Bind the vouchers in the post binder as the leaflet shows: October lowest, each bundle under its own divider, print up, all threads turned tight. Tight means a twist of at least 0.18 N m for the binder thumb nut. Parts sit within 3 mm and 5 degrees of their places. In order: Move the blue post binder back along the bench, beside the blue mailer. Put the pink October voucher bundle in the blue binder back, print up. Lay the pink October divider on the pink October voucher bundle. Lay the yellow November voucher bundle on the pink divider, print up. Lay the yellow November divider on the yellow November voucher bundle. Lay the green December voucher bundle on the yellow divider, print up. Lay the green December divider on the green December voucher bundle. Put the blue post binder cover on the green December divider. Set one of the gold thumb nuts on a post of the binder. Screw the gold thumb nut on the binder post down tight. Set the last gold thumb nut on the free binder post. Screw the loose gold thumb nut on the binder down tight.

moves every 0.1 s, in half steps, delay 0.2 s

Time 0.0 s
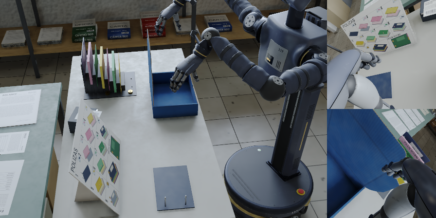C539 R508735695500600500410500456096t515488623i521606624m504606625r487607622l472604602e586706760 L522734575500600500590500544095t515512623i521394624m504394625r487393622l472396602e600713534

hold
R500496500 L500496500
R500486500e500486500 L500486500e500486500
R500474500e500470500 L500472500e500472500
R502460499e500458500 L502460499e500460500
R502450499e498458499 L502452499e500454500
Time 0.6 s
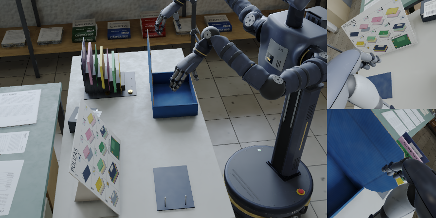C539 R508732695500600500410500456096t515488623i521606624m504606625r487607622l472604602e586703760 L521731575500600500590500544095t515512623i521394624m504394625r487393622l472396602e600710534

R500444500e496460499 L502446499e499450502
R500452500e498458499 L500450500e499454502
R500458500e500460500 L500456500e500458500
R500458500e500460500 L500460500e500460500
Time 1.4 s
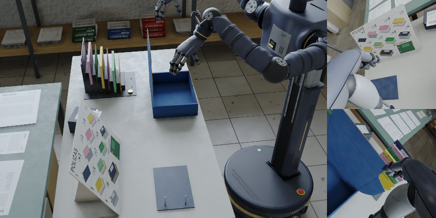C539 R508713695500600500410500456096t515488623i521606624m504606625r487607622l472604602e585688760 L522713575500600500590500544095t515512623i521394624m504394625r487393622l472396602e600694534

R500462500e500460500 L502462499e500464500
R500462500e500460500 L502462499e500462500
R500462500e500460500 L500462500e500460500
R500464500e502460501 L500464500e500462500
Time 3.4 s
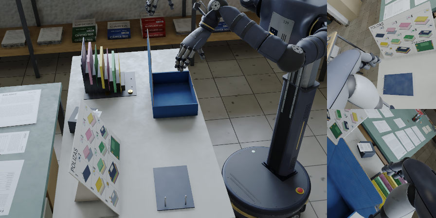C539 R496698669500600500418500443096t515488623i521606624m504606625r487607622l472604602e563670744 L528697552500600500582500557095t515512623i521394624m504394625r487393622l472396602e611677523

L501500498 B521501567
B523501572
R501498496 B524502577
B525502580
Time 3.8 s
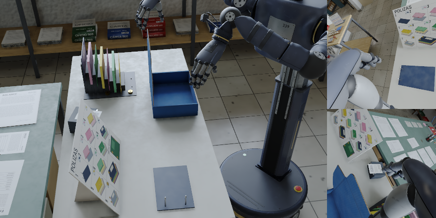C539 R487698638500600500429500430096t515488623i521606624m504606625r487607622l472604602e544670727 L538697528500600500571500570095t515512623i521394624m504394625r487393622l472396602e623677515

L503500497 B525502581
B526502582
B526502584
B526502583
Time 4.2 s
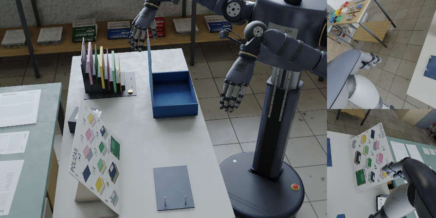C539 R484698585500600500450500413096t515488623i521606624m504606625r487607622l472604602e512670682 L563697493500600500550500587095t515512623i521394624m504394625r487393622l472396602e651677503

B525502582
B525502580
B524502578
B523502574
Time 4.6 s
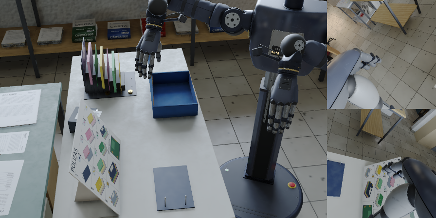C539 R493698544500600500470500405096t515488623i521606624m504606625r487607622l472604602e500670650 L589697471500600500530500595095t515512623i521394624m504394625r487393622l472396602e670677500

B522502569
B520502564
B518502558
B516501552
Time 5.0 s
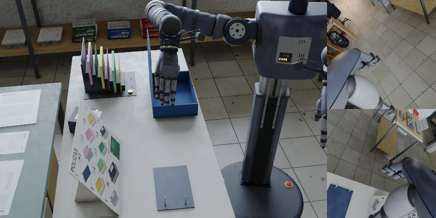C539 R510698505500600500492500400096t515488623i521606624m504606625r487607622l472604602e494670610 L620697455500600500509500600095t515512623i521394624m504394625r487393622l472396602e693677502

L499498502 B515501545
R499500504 L497498503 B512501539
B510501531
B507501523
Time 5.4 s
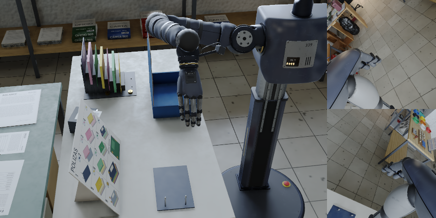C539 R526698481500600500507500400096t515488623i521606624m504606625r487607622l472604602e495670580 L643697449500600500493500600095t515512623i521394624m504394625r487393622l472396602e709677505

R497498505 B504501515
R495498506 L497498503
hold
hold
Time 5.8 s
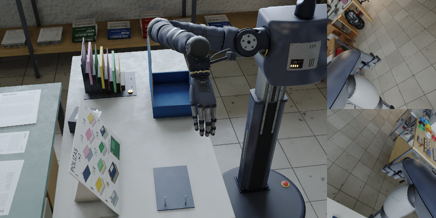C539 R534698473500600500513500401096t515488623i521606624m504606625r487607622l472604602e497670568 L652698447500600500487500599095t515512623i521394624m504394625r487393622l472396602e715677508

hold
R501500498
hold
hold
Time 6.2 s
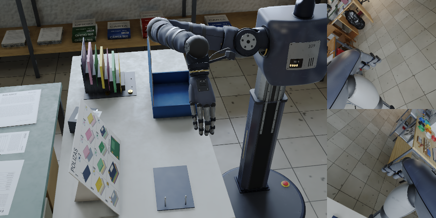C539 R533698473500600500513500401096t515488623i521606624m504606625r487607622l472604602e497669568 L651697447500600500487500599095t515512623i521394624m504394625r487393622l472396602e715677508

hold
hold
hold
B500500500
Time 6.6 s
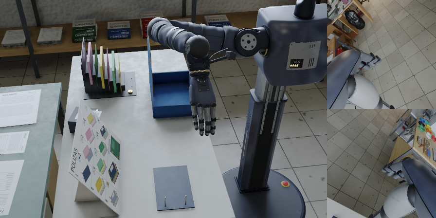C539 R533698473500600500513500401096t515488623i521606624m504606625r487607622l472604602e497670568 L651697447500600500487500599095t515512623i521394624m504394625r487393622l472396602e715677508

Rt500497499i500504498m500501499
Rt499490495i500512494m500508496r500504498l500502499
Rt499483490i500521487m500516490r500508495l499507495
Rt501481486i500522484m500517488r500517489l499513490
Rt502485488m500516488r500519486l499515487
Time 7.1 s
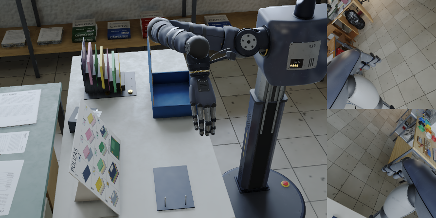C539 R533698473500600500513500401096t514481620i521610622m504611623r487609621l472605602e497670568 L651697447500600500487500599095t515512623i521394624m504394625r487393622l472396602e715677508

Rt500492493m500510492l498514486
Rt498497496i500503496r500507494
Rt499499498r500503497
R500502500l499503496 Lt500497501i500503501m500503500r500503500l500502501
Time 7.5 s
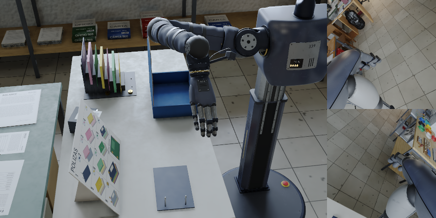C539 R533698473500600500513500401096t516465608i521629608m504629610r487627607l471620589e497670568 L651697447500600500487500599095t515512623i521394624m504394625r487393622l472396602e715677508

R500520487501492498500r500501499 L497506503504496505500t500489501i500511501m500512500r500512500l500509504
R499542471505482496500 L492516509510490512500t500488501i500511501m500512500r500512500l500508504
R498566453509474495500 L487528512516484518500t500488500i500512500m500512500r500512500
R496584440510468493500e507644406 L481536514519480521500t500489500i500511500m500512500r500512500l501507503
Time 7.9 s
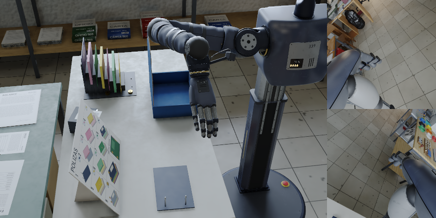C539 R533700472501600500515500401096t515464606i521630607m504630609r487630605l470623586e497671567 L651698448499600501486499599094t515508624i521399626m504398625r488398622l472399604e715677508

R496596439510466491500e523640411 L477546520521478521500t500488500i500511500m500512500r500512500l501515503
R499594444508464493500e532604425 L471550530523478520500t500487500i500511500m500512500r500512500l500518502
R498598459509464495500 L472554538521476521500t500489500i500511500m500512500r500512500l500514501
R497596470508462498500 L469558543520474519500t500490500i500512500m500512500r500512500l500511500e496536499
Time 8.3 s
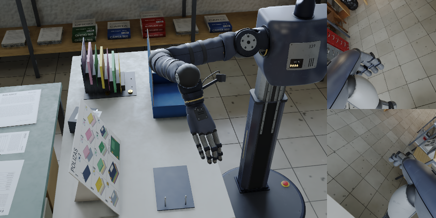C539 R533719460506599509540506408096t515464606i521630607m504630609r487630605l470623586e501701546 L646707452481597514472481594059t515491625i521416626m504416625r488416622l473415609e714685507

R492600481504462499500 L465562544520474519500t500491500i500512500m500512500r500512500l500505500e502522501
R486602494501462498500 L463568543522474518500t500491500i500506500m500505500r500505500l500504500
R479600515499462496500 L464574545522474516500t500497500i500505500m500504500r500504500l500504500
R474594531498464499500 L460574548522474516500t500496500
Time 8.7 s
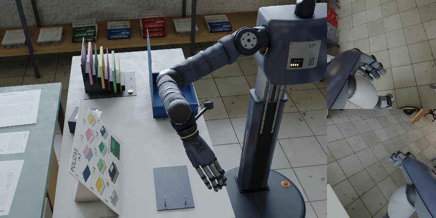C539 R532740454505599516564509423096t515464606i521630607m504630609r487630605l470623586e506712539 L638719461464590523460462583032t515478625i521431626m504431625r488431622l472428609e713693507

R472588551496464499500 L461578550520472517500t500497499i500504499
R469582564493462498500 L463580551520472517500t500498500i500501500
R466574573493462498500 L464582553520474517500t500499500
R465570578495464497500 L463584551520474517500i500499500e498568521
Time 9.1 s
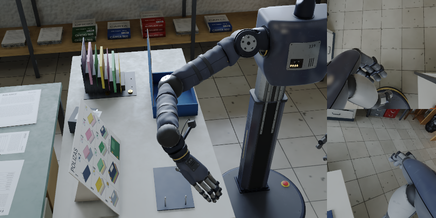C539 R527758460503599515580507441096t515464606i521630607m504630609r487630605l470623586e506716543 L630733470449582527451447569025t515474624i521434625m504433625r488433622l472431609e712703508

R464566580495464497500 L463588549519472519500e499568525
R465566582494462495500 L465588548519472519500
R466564581495462497500 L465588550519472519500
R468566581496462499500 L465590550517474520500
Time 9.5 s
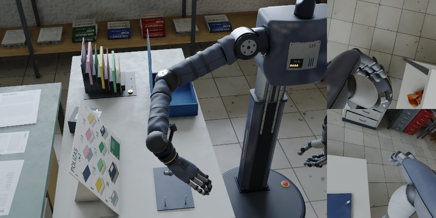C539 R519774476502599511594502465096t515464606i521630607m504630609r487630605l470623586e503716553 L621751481434570526447431550024t515473624i521434625m504433625r488433622l472431609e711718513

R467566577498462499500 L465592550515474521500
R470566572498464499500 L467592550515474523500e497582564
R476556560498472499500 L467590548515472523500
R482540545498478499500 L468592547513472523500
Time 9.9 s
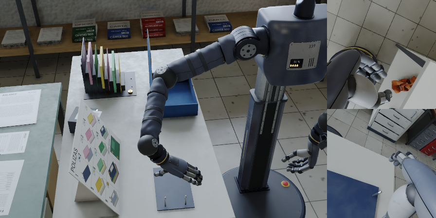C539 R512788493501600507600500492096t515464606i521630607m504630609r487630605l470623585e502717560 L612770491419556519450419530024t515473624i521434625m504433625r488433622l472431609e711735522

R491522526500488500500 L469592549511472524500
L470592547511474524500
L470590545511474524500
L471586542509474522500e489544572
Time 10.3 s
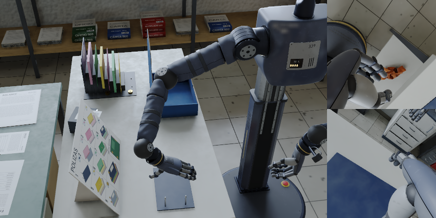C539 R507797503501600506600499509096t515464606i521630607m504630609r487630605l470624585e502719562 L604789501408539506461409512024t515473624i521434625m504433625r488433622l472431609e709751538

L476570537508478519500
L484552528506484513500
L492530515502492508500
hold
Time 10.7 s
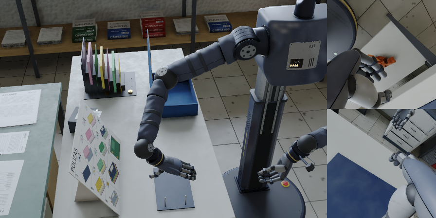C539 R507798503501600506600499509096t515464606i521630607m504630609r487630605l470624585e502719562 L598806509403524492476403500024t515473624i521434625m504433625r488433622l472431609e707761553

L501500498500500500500
hold
R500502500 L500500500
R500520500
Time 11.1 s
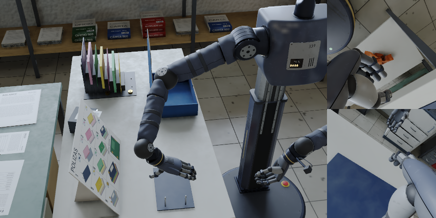C539 R507797503500600506600499508096t515464606i521630607m504630609r487630605l470624585e502719562 L597810511403521489479402498024t515473624i521434625m504433625r488433622l472431609e706762557

R501544502500498500500
R502562501
R502568499
R502558499
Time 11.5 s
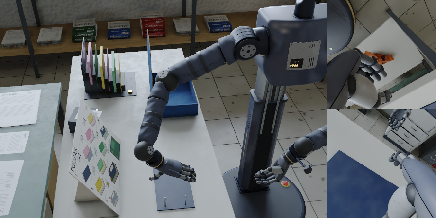C539 R507802503501600506600499509096t515464606i521630607m504630609r487630605l470624585e504722561 L597810511403521489479402498024t515473624i521434625m504433625r488433622l472431609e706762557

R502544499
R500534500
R501528502
R500516500
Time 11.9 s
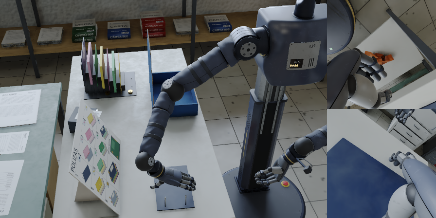C539 R508814503501600506600499509096t515464606i521630607m504630609r487630605l470624585e509731557 L597810511403521489479402498024t515473624i521434625m504433625r488433622l472431609e705762557

hold
hold
Rt500503503i500496503m500496503r500497503l501497504
Rt500505506i500495505m500494505r500495504
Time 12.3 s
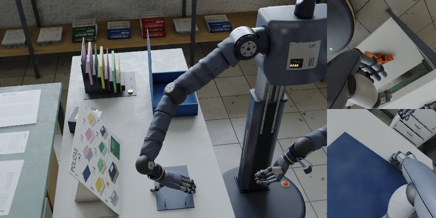C539 R508818503501600506600498509096t515464606i521630607m504631608r487630605l470623585e511733555 L597810511403521489479402498024t515473624i521434625m504433625r488433622l472431609e705762557

Ri500495504r500495504
Ri500500499m500494505r500496503
Rt500504503m500494504r500501500
Rt500504502i500495503m500496501r501500500l501498502
Ri500495504r500499501
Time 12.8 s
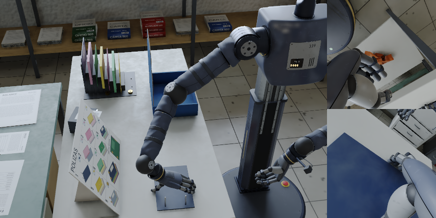C539 R508817502501600506600499510096t515466609i521626610m504630610r487626608l471620590e511733555 L597810511403521489479402498024t515473624i521434625m504433625r488433622l472431609e705762557

R499506502501500502500
Rt500505503
hold
Rm500497502
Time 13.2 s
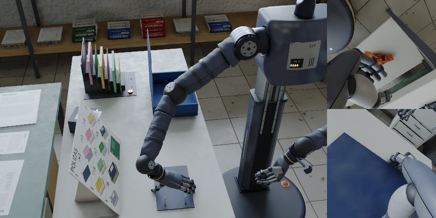C539 R508817502501600506600499510096t515466609i521626610m504629610r488627609l472618592e511733555 L597810511403521489479402498024t515473624i521434625m504433625r488433622l472431609e705762557

R501506502r500498501
R520506504
R542506508e491494524
R557506510
R566506511501498502500
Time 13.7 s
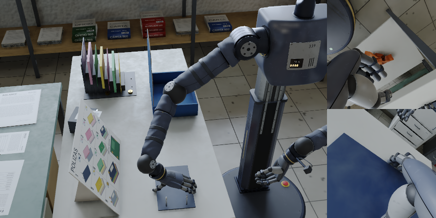C539 R511817503501600506600498510096t515467609i521625611m504627610r487626609l472617592e511733556 L597810511403521489479402498024t515473624i521434625m504433625r488433622l472431609e705762557

R568506510
R566506511501498502500
R564508512
R564508512
